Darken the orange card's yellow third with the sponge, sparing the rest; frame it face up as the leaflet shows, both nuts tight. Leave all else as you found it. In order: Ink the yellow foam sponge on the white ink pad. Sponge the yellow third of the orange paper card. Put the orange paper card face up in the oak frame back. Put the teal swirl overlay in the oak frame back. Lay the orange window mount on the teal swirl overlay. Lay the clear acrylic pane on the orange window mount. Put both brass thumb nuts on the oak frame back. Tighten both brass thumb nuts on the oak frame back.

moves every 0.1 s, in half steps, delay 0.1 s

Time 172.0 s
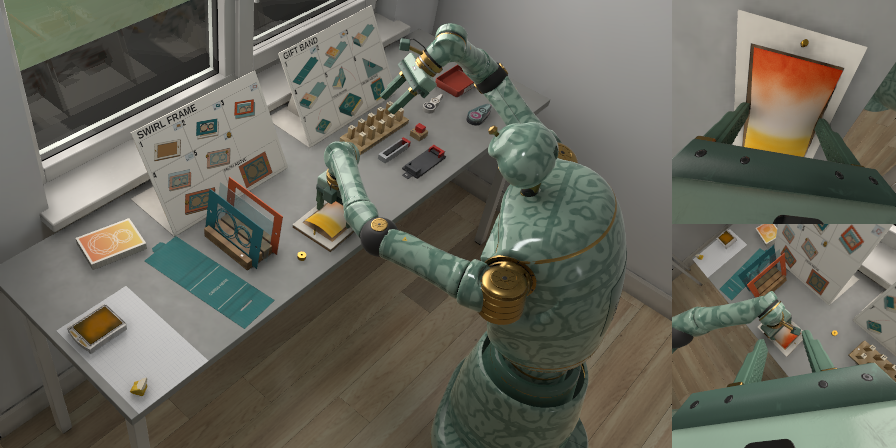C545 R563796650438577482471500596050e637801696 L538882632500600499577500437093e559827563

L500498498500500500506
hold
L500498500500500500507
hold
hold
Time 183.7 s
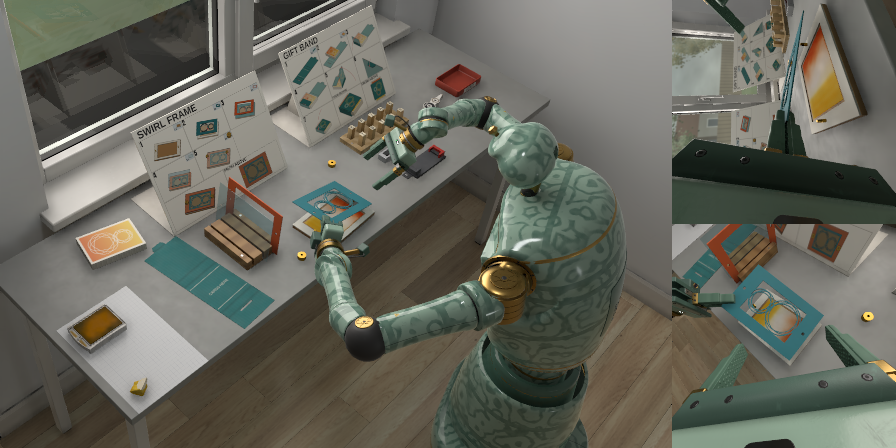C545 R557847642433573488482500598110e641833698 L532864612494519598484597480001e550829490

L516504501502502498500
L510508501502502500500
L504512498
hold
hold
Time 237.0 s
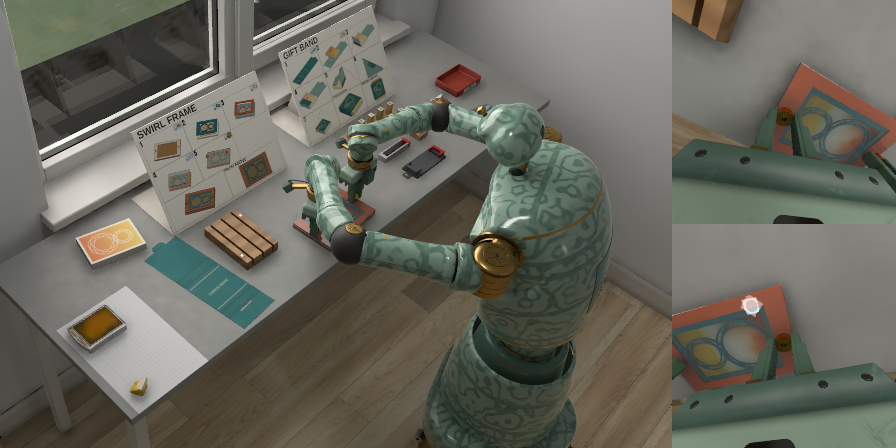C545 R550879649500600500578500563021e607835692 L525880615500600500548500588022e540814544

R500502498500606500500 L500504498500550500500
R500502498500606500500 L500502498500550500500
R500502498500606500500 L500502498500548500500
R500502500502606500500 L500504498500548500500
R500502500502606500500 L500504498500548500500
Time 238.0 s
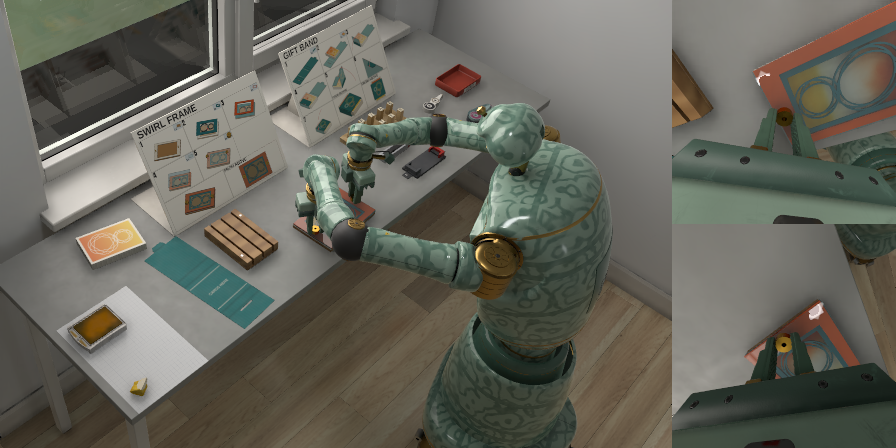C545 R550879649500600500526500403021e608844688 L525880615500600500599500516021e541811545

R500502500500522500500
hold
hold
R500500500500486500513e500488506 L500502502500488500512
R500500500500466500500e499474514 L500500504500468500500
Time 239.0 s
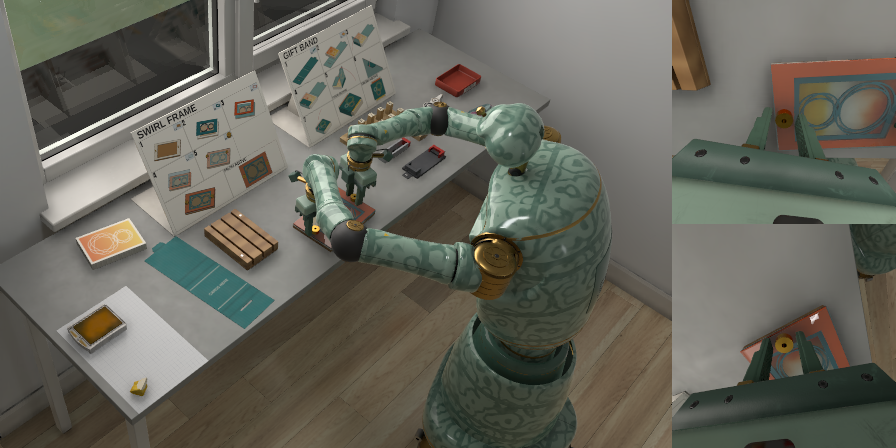C545 R550879649500600500572500431034e607832692 L525880615500600500569500572033e541814545

R502500500498398500500 L502500500500398500500
R500500500500398500500 L500500498500398500500
R500498500500398500500 L502498498500398500500
R500498500500398500500 L502498498500398500500
R502498500500398500500 L500500500498398500500
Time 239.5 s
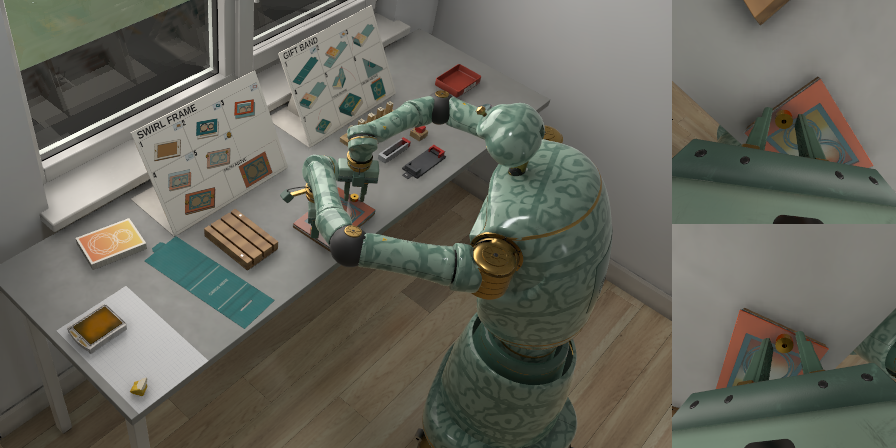C545 R550879649500600500598500520034e607825694 L525880615500600500480500598033e540817544

R502498498498398500500 L500500500500398500500
R500498500498398500500 L502500498500398500500
R500498500500398502500 L502500498500398500500
R502498498500398502500 L500498498500398500500
R502498500500398500500 L502498498500398500500
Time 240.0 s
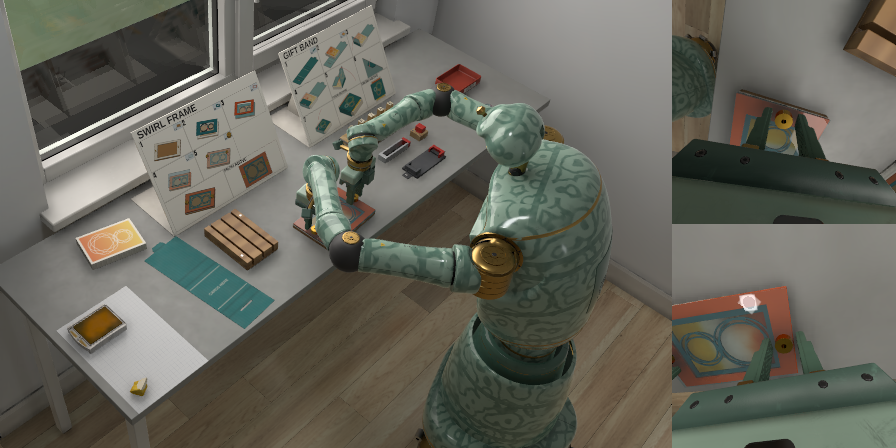C545 R550879649500600500539500592034e607819694 L525880615500600500408500539033e540822544

R500498500500406500500 L502500500500404500500
R500498500500442500500 L502500500500440498500
R502498500500486500479 L500498500500486500479
R502498500500542500500 L500498500500542500500
R502500498500584500500 L502498500500586500500
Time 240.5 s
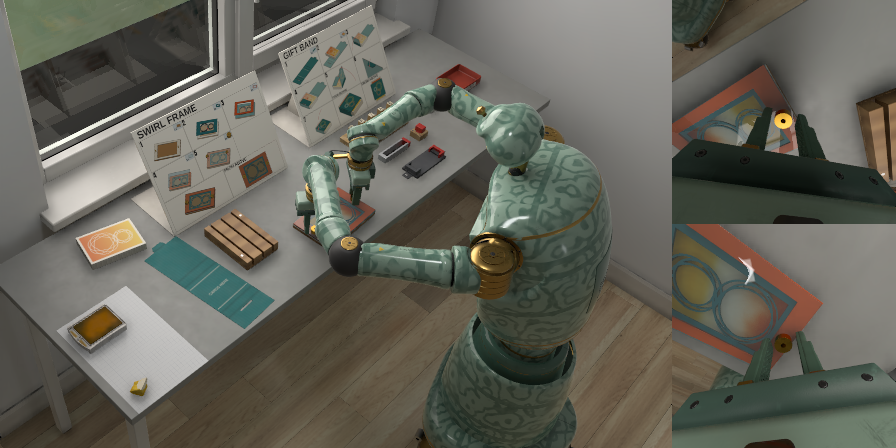C545 R550879649500600500491500600020e607817694 L525880615500600500400500491022e540823544

R500500500500604500500 L502500498500604500500
R500500500500608500500 L502498498500606500500
R500500500500608500500e502530500 L502498500500606500500
R502500500500606500490 L500498500500608500500
R502500498500606500500 L500498500500608502500
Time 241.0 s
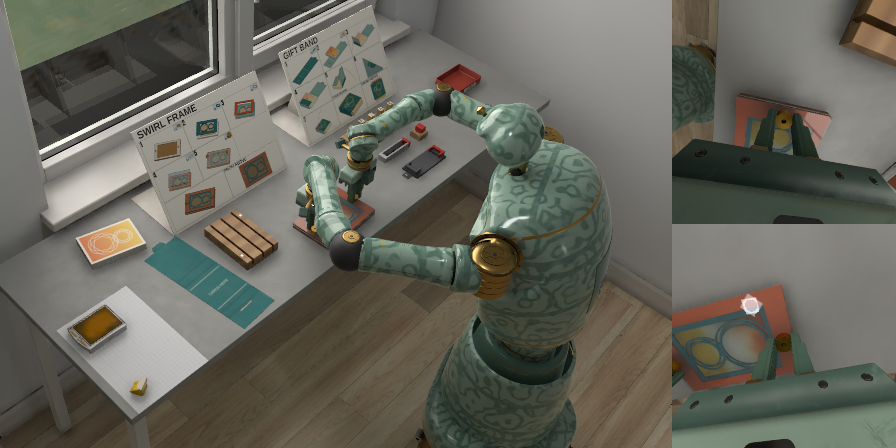C545 R550879649500600500577500564020e607824694 L525880615500600500436500577022e540818544

R502500498500606500500 L500498500500606502500
R502500498500606500500 L500498500500606500500
R502500500500606500500 L500498500500606500500
R500500500502606500500 L500498498502606500500
R500500500502606500500 L500498498502606500500
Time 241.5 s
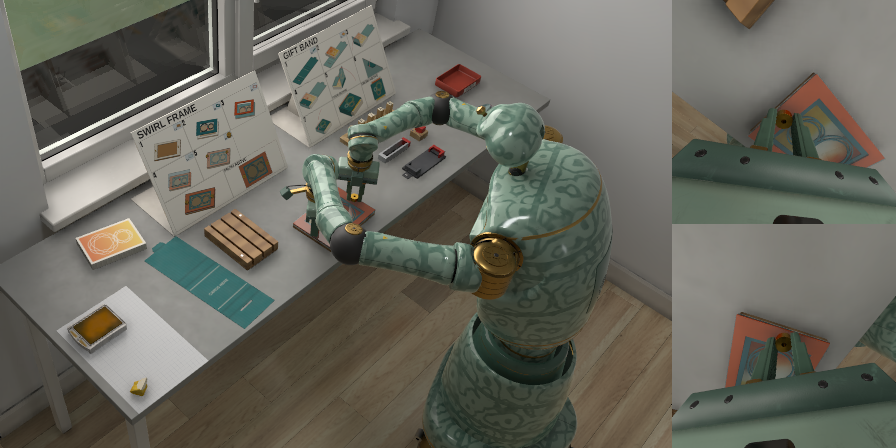C545 R550879649500600500595500469020e607830693 L525880615500600499531501595022e541814545

R502500500500606500500 L500498498502606502500
R502500500500606500500 L502498500502606502500
R502500500502606500500 L500498500500606500500
R502500500502600500500 L500498500500600500500
R502500500500562500500 L500498498500562500500
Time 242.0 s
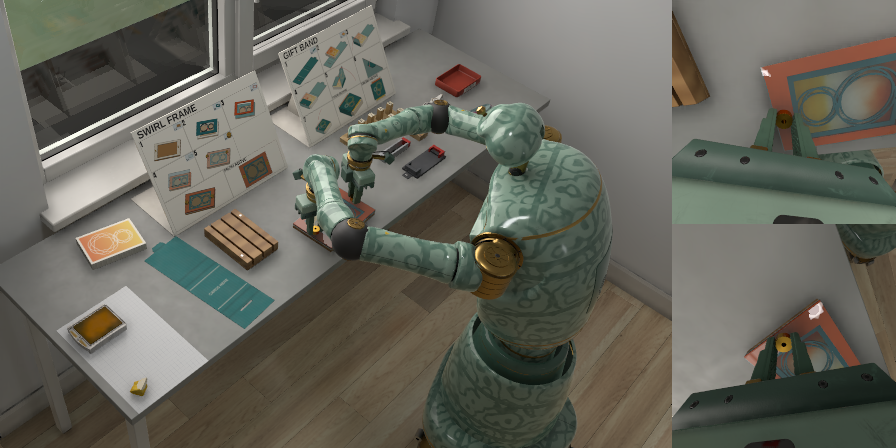C545 R550879649500600500526500403020e608837691 L525880615500600500597500526022e541811546

R502500500500522500500 L500498498500522500500
hold
hold
R502500500500486500513 L500498498500484500511
R502500500500468500500 L500498498500466500500
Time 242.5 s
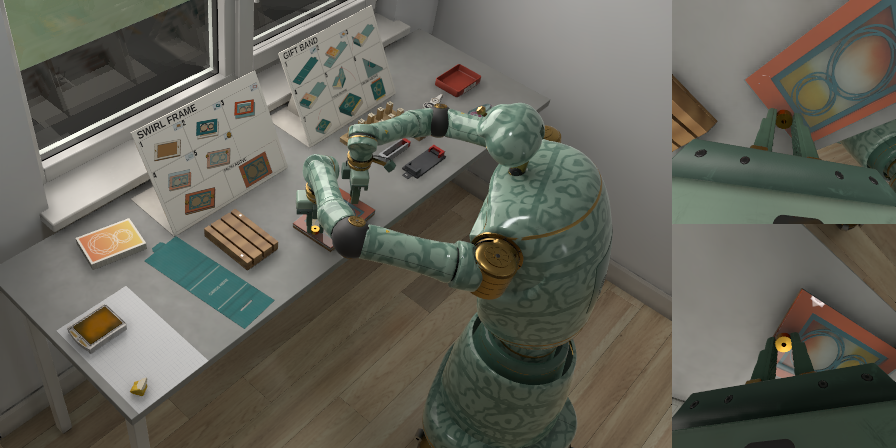C545 R550879649500600500509500400023e608837692 L525880615500600500600500509022e541811546

R500498500502436500500 L500498498500438500500
R500496500500410500500 L502498500500412500500
R502498500500400500500 L502498500500400500500
R502498500500398500500 L502498500500398500500
R500498498500398500500e498482504 L502500498500398500500
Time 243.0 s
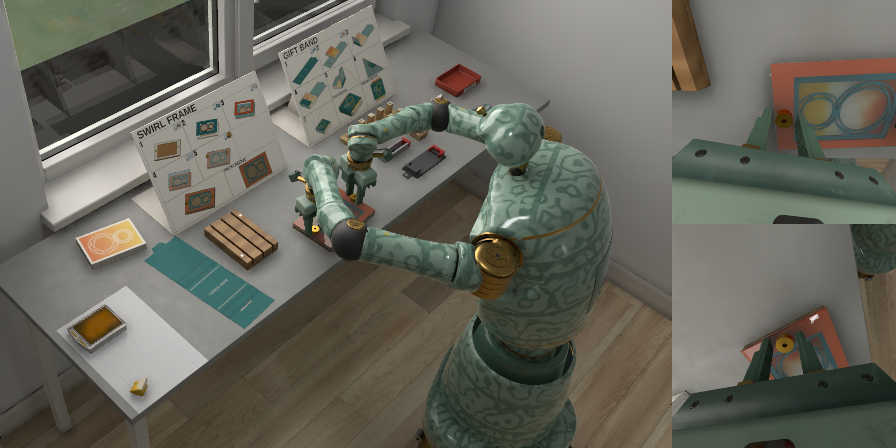C545 R550879649500600500572500431033e607831693 L525880615500600500569500572033e541813545

R500498498500398500500 L500500498500398500500
R500498500500398500500 L500498500500398500500
R502498500500398500500 L502498500500398500500
R502498500500398500500 L502500498500398500500
R502498500500398500500 L502500498500398500500
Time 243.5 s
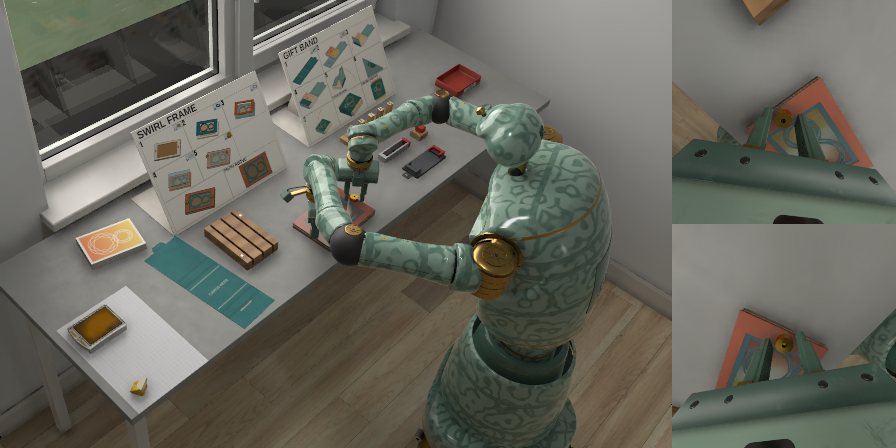C545 R550879649500600500598500520033e607825694 L525880615500600500480500598033e540817544

R502498500500398500500 L502500498500396500500
R500498498498398500500 L500498500500398500500
R500498498498398500500 L500498500500398498500
R500498500500398500500 L502500500500398498500e502524500
R502498500500398500500 L502500498498398500500
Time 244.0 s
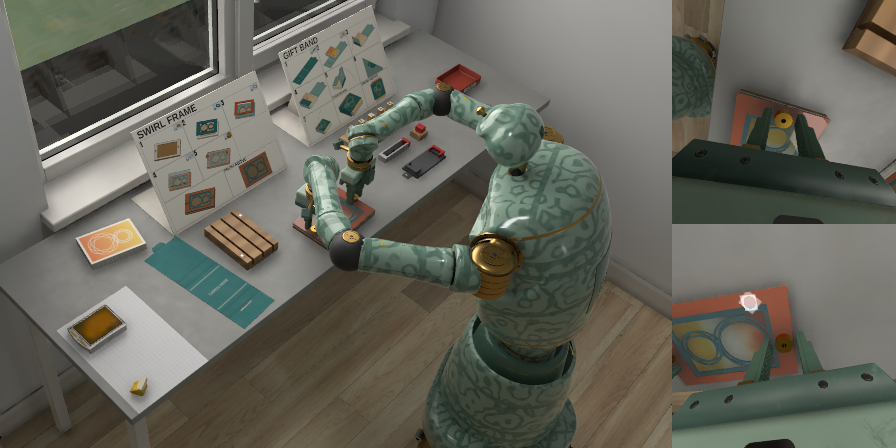C545 R550879649500600500539500592033e607819694 L525880615500600500408500539033e540822544

R502498498500406500500 L502500498498404500500
R502498500500440500500 L502498500500440500500
R500498500500486500479 L500498500500486500479
R502500500500542500500 L500498498500542500500
R502500498500586500500 L502498500500586500500
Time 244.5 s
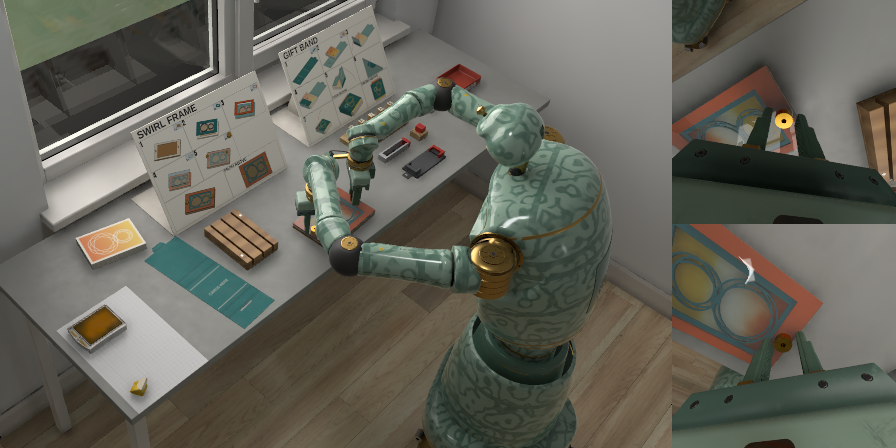C545 R550879649500600500491500600021e607817694 L525880615500600500400500491022e540824544

R502500500500604500500e502528504 L500498500500604500500
R502500500500608500500 L500498500502608500500
R500500500500608500500 L500498500502608502500
R500500500502608500500 L502498498500606502500
R502500500502606500500 L502498500500606502500
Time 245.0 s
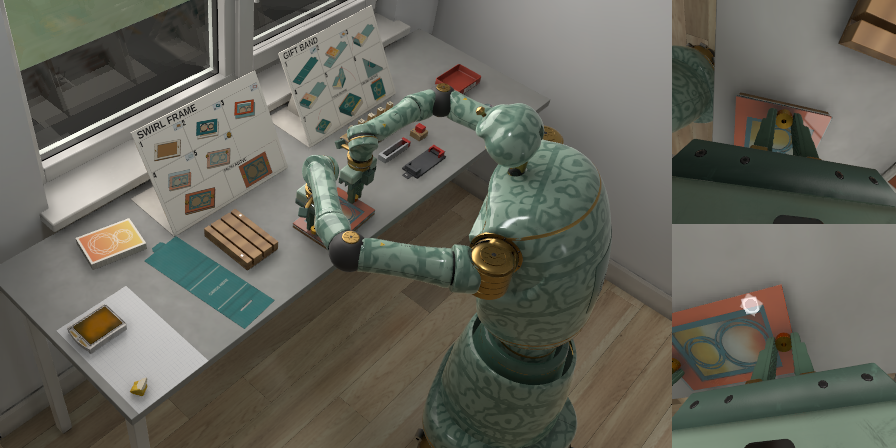C545 R550879649500600500577500564020e607823694 L525880615500600500436500577022e540819544

R502500500500606500500 L500498500500606500500
R502500500500606500500 L500498500502606500500
R502500500502606500500 L500498500502606502500
R502500500502606500500 L500498498502606502500
R502500500500606500500 L500498498502606502500
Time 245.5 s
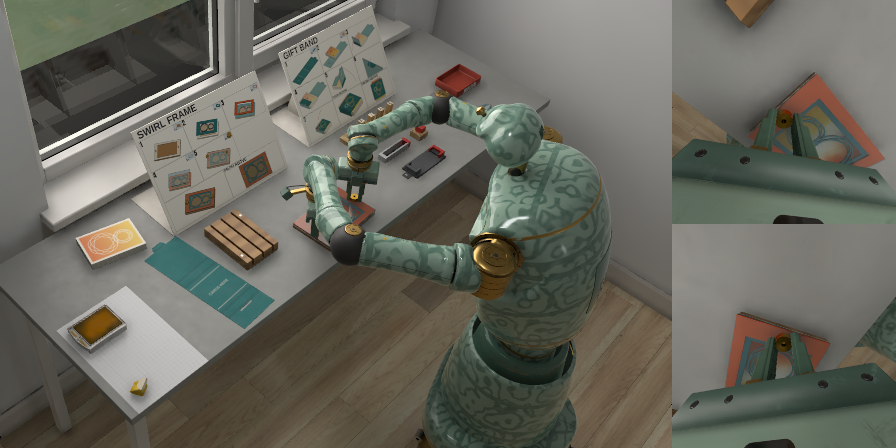C545 R550879649500600500595500470020e607829694 L525880615500600500531500595022e540815545

R502500500500608500500 L500498498500606500500
R502500500502608500500 L500498500500608500500
R502500500502606500500 L500498500500608500500
R502500500500598500500e501530488 L500498498500600500500
R500500500500562500500 L500496498502562500500
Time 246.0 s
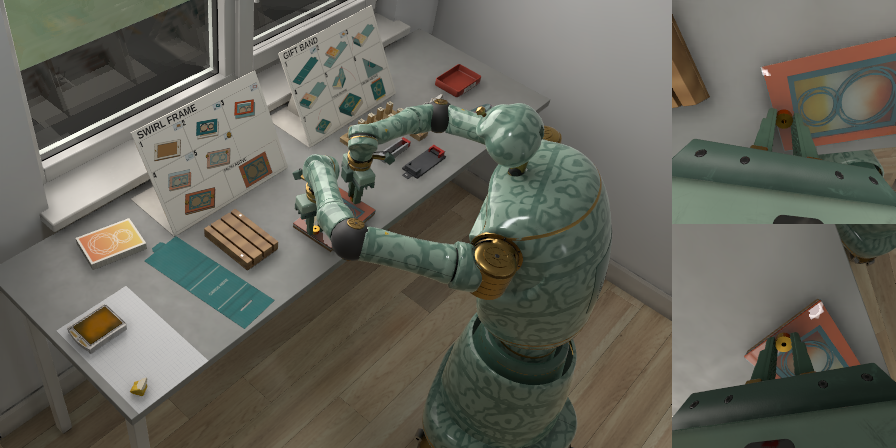C545 R550879649500600500526500403020e608837692 L525880615500600499597500526022e541811546

hold
hold
hold
R502500500500486500513 L500496500500486500511
R502500500500468500500 L500498500500468500500
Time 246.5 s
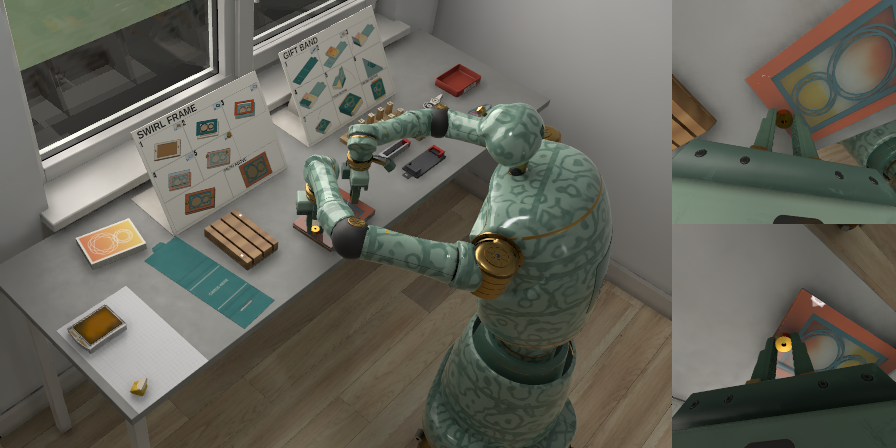C545 R550879649500600500509500400020e608837691 L525880615500600500600500509022e541811546

R502500498500438500500 L500498500500438500500
R502498498500412500500 L502498498500412500500
R502496500500400500500 L502498498500400500500
R502498500500398500500 L502500500500398500500
R500498500500398500500 L502500500500396500500
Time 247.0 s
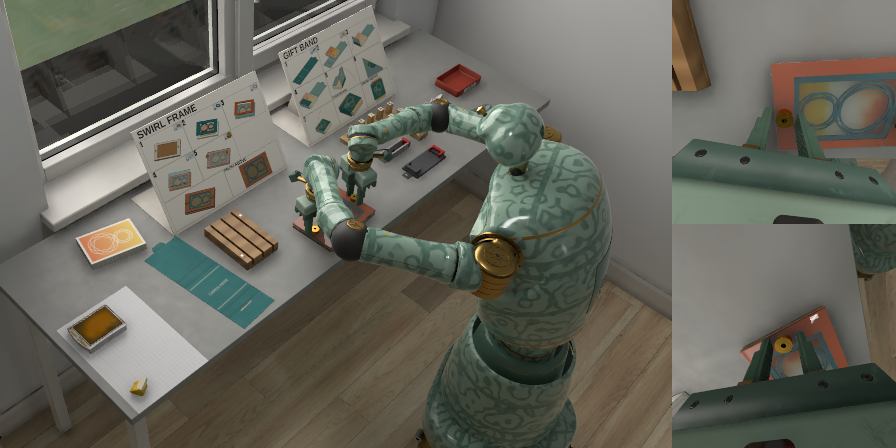C545 R550879649500600500572500431033e607832693 L525880615500600500569500572033e541813545

R500498500500398500500 L500500498500398500500
R500498500500398500500 L500498498500398500500
R502498500500398500500 L502498500500398500500
R500498500500398500500 L502498500500398500500
R500498498500398500500 L502500500500398500500
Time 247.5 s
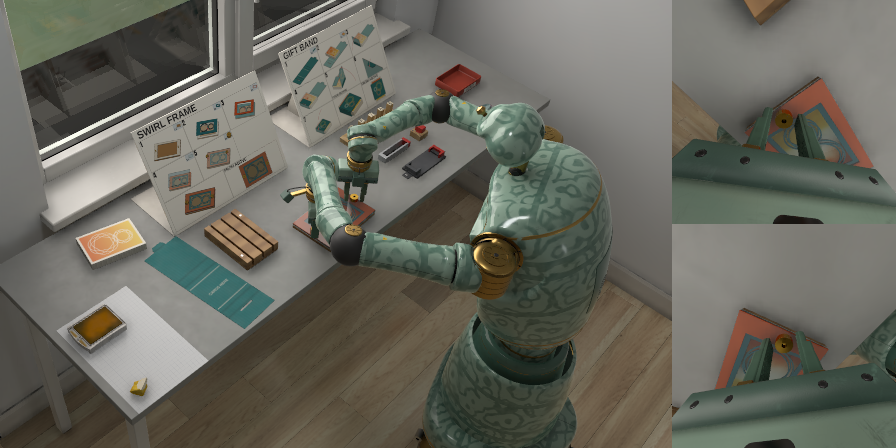C545 R550879649500600500598500520033e607824694 L525880615500600500480500598033e540817544

R502498498498398500500 L502500498500398500500
R502498500498398500500 L500498498500398500500
R502498500500398500500 L500500498500398500500
R500498500500398502500 L500500498500398500500
R500498500500398502500e500488502 L502498500500398500500
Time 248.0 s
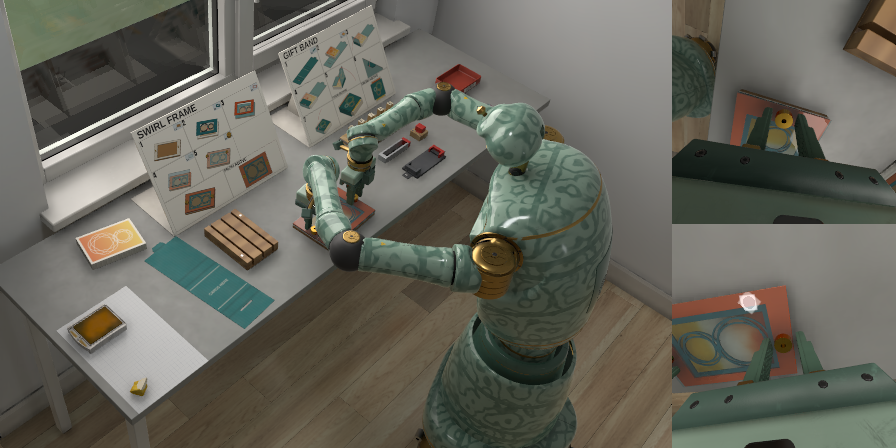C545 R550879649500600500539500592033e607819694 L525880615499600500408500539033e540821544

R502498500500406500500 L502498500500404500500
R500498500500442500500 L502500500500440500500
R500496498500486500479 L502498498500486500479
R502498498500540500500 L502498500500542500500
R502500500500584500500 L500498500500586500500
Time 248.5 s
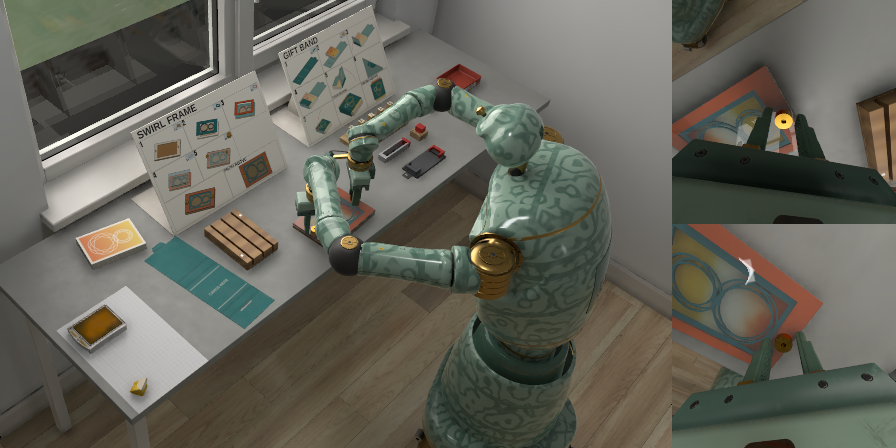C545 R550879649500600500491500600021e607817694 L525880615500600500400499491022e540823544

R500500500500604500500 L500498500500604500500
R500500500500608500500 L500498500500608500500
R502500500500608500500 L502498500500606500500
R502500500500608500500 L502498500500606500500
R502500498500606500500 L502498500500606500500
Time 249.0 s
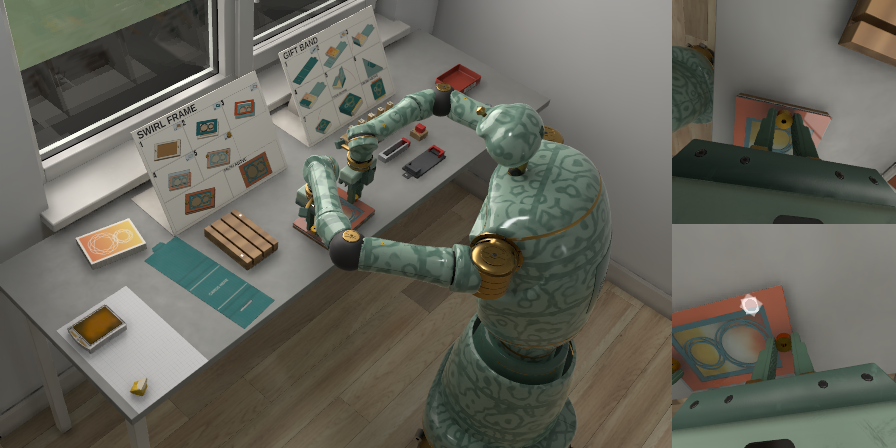C545 R550879649500600500577500564020e607823694 L525880615500600500436500577022e540818544

R500500498500606500500 L502498498500606500500
R500500498502606500500 L502498498500608500500
R500500500502606500500 L500498500500608500500
R502500500502606500500e502532496 L500498500500606500500
R502500500500606500500 L500498500500606500500
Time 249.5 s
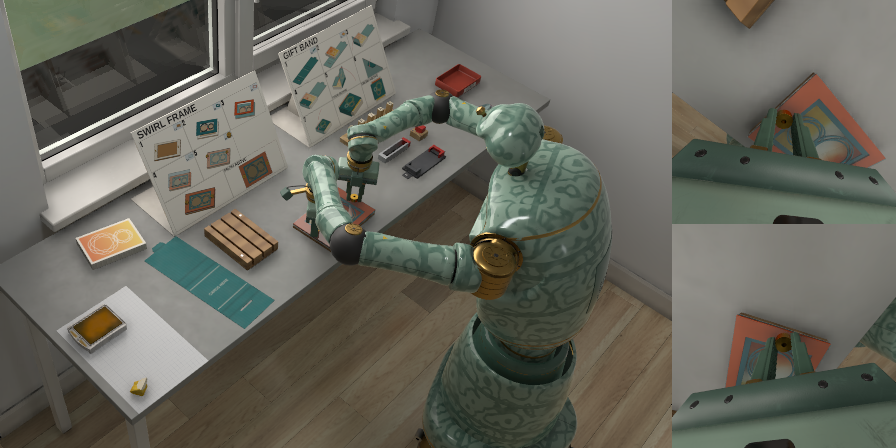C545 R550879649500600500595500469020e607830693 L525880615500600500531500595022e540814545

R502500498500606500500 L500498498500606502500
R502500498500608500500 L500498498502606502500
R502500500500606500500 L500498498500606500500
R502500500502598500500 L500498500500600500500
R502500500500562500500 L500498500500562500500
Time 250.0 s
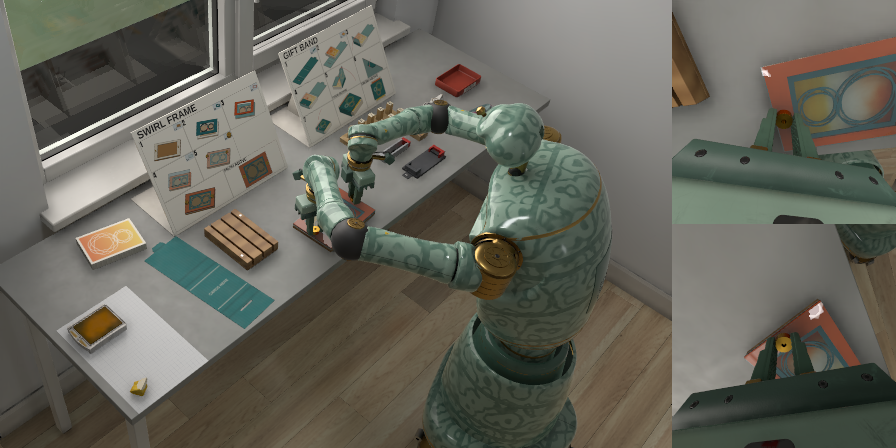C545 R550879649500600500526500403020e607837692 L525880615500600500597500526022e541811546

R502500500500522500500
hold
hold
R500500500500486500513 L500498498500486500511
R500500500500468500500 L500498498500468500500
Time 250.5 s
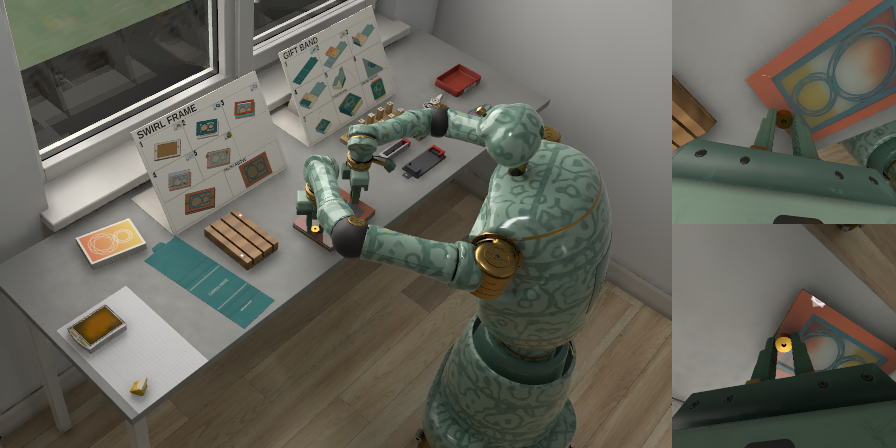C545 R550879649500600500509500400020e607837691 L525880615500600500600500509022e541811546

R502500500500438500500 L500498498500438500500
R502496500500412500500 L502498500500412500500
R500498500500400500500 L502498500500400500500
R500498500500398500500 L502498500500398500500
R502498500500398500500 L502498498500398500500
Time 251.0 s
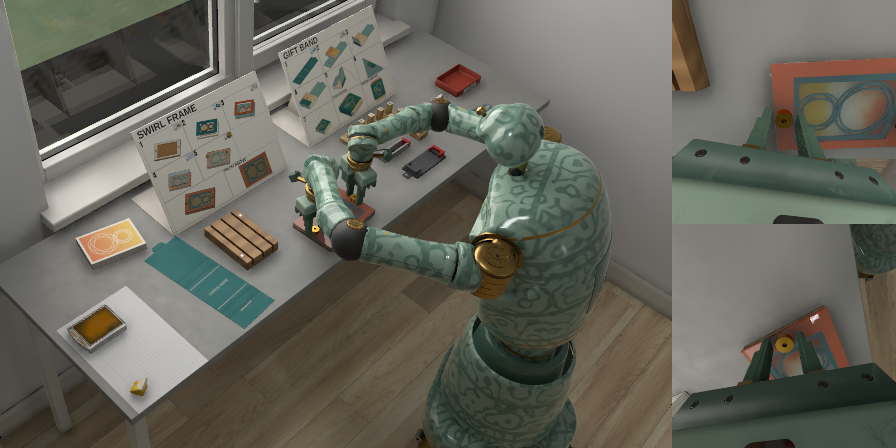C545 R550879649500600500572500431033e607831693 L525880615500600500569500572033e540813545

R502498498500398500500 L502500498500398500500
R500498498498398500500 L502500500500398500500
R500498500498398500500 L500500500500398500500
R502498500500398500500 L500498500500398500500
R502498498500398500500 L500498498500398500500
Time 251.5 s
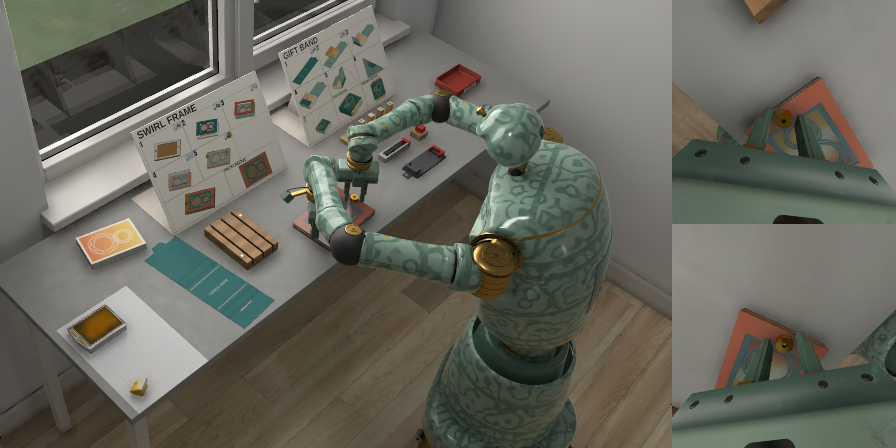C545 R550879649500600500598500520033e607824694 L525880615500600500480500598033e540817544

R500498498500398500500 L502498498500398500500
R500498500500398500500 L502500498500398500500
R502498500498398500500 L500500500500398500500
R502498500498398500500 L502500500500398498500
R500498500500398502500 L502498498500398498500e500524500
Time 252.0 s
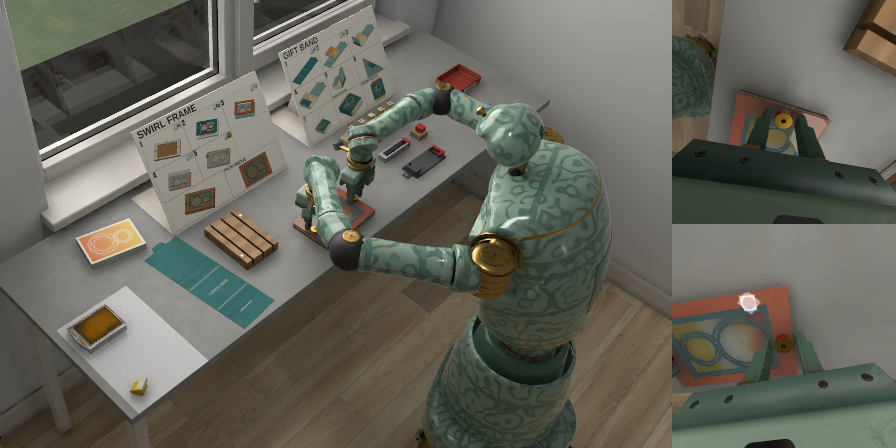C545 R550879649500600500539500592033e607818694 L525880615500600500408500539033e540821544

R500498500500406502500 L500498498500406500500
R502498500500442500500 L500500498500440500500
R502498500500486500479 L502500500500486500479
R500498498500542500500 L502498500500542500500
R500500500500586500500e500524500 L502498500500586500500
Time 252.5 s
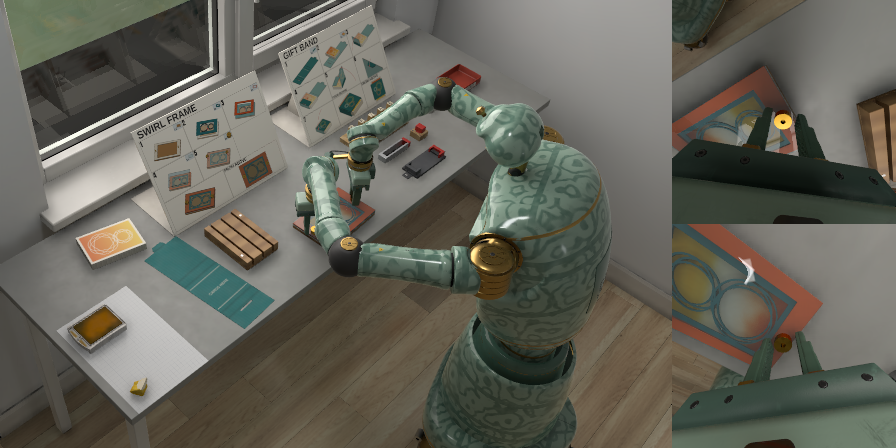C545 R550879649500600500491500600021e607817694 L525880615500600500400500491022e540824544

R500500500500604500500 L500498500500604502500
R502498500500606500500 L502498500500606502500
R502498498500608500500 L502498500500606500500
R500500498500608500500 L502496500500608502500
R500500498500606500500 L502496500500608502500
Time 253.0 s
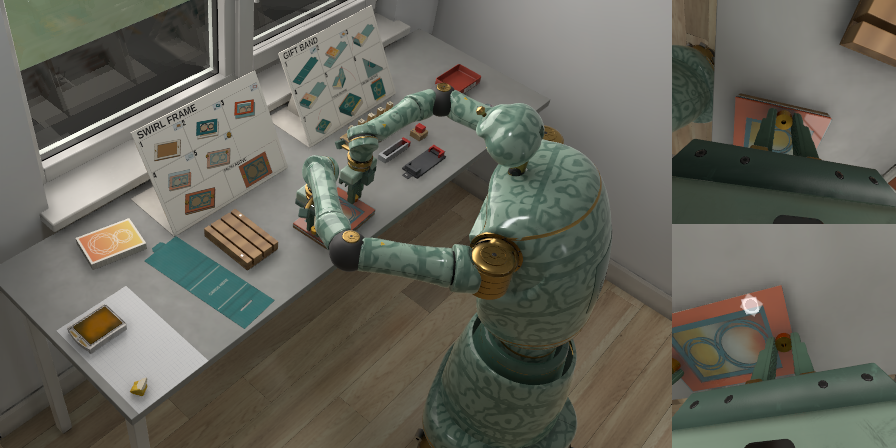C545 R550879649500600500577500563020e607823694 L525880615500600500436500577022e540818544

R502500500500606500500 L502496500500606500500
R502498500500606500500 L500496502502606500500
R502498498502606500500 L500496500502606500500
R500500498500606500500 L500496500502606500500
R502500500500606500500 L502496498500606500500
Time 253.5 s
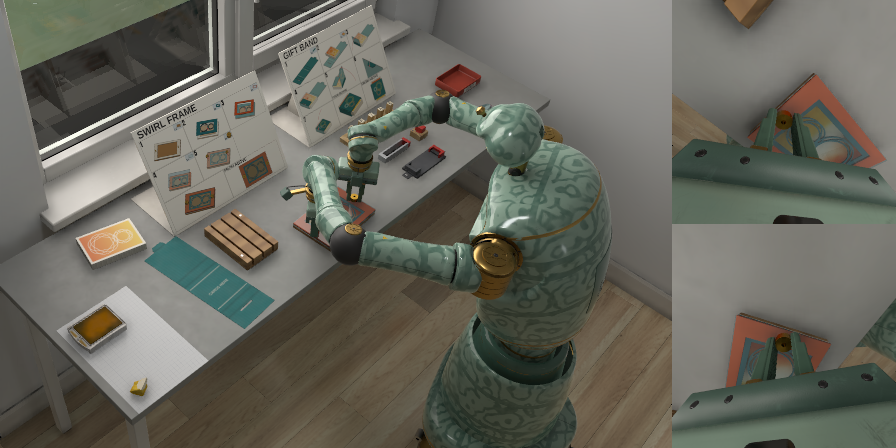C545 R550879649499600500595500469020e607829694 L525881615500600500531500595022e540814545

R502500500500606500500 L502496500502606500500
R502498500500606500500 L500496500502606500500
R502500500500606500500 L500496498502606500500
R502500500500600500500e501532490 L500496498502600502500
R502498500500562498500 L500496498502562500500
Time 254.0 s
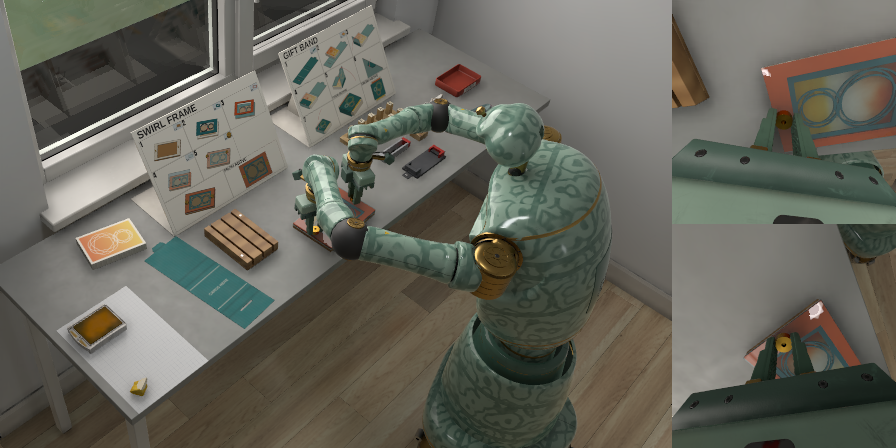C545 R550879649499600500526500403020e608837692 L525881615500600499597500526022e541811546

R502498500500522498500 L500496498500522500500
R502500500
hold
R504500500502496500513 L500498498500496500511
R504500500502486500500 L500498498500486500500
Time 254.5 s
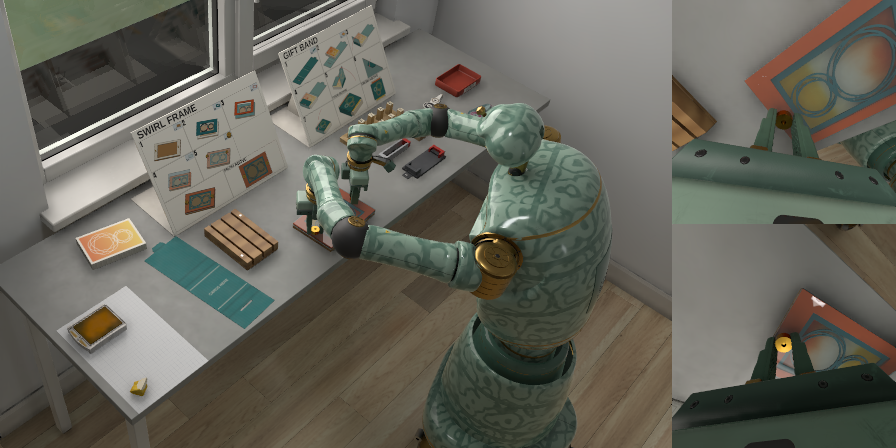C545 R550879649500600499508499400020e608838691 L525881615500600500600500508022e541811546

R502498500500468498500 L500496498500470500500
R500498500500438498500 L502498500500438500500
R500498498500412500500 L502500500500412500500
R502498498500400500500 L502500498500400500500
R502496500500398500500 L500498498500398500500
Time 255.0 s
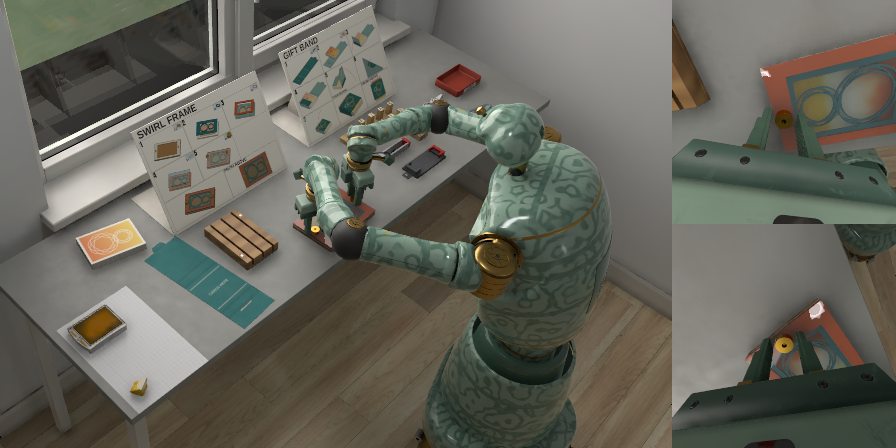C545 R550880649500600500558500418033e607833693 L525880615500600500582500557033e541813545

R500498500500398500500 L502498500500398500500
R500498500500398500500 L502500500500398500500
R502498500498398500500 L502498500500398500500
R502498500498398500500 L500498498500398500500
R502498498500398500500 L500500498500398500500
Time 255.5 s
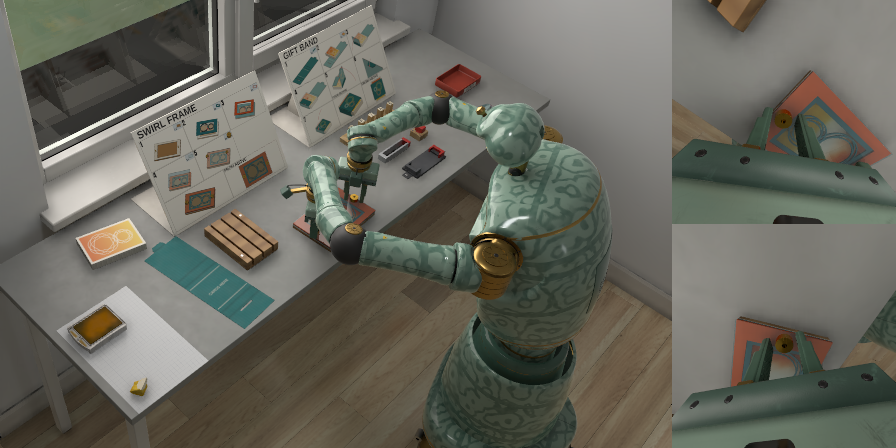C545 R550879649500600500600500501033e607826694 L525880615500600500499500600033e540816545

R500498498500398500500 L500500498500398500500
R500498500500398500500 L502498500500396500500
R502498500498398500500 L502498500500396500500
R502498500498398500500 L502500498500398500500
R502498500500398500500e500488500 L500500498500398500500
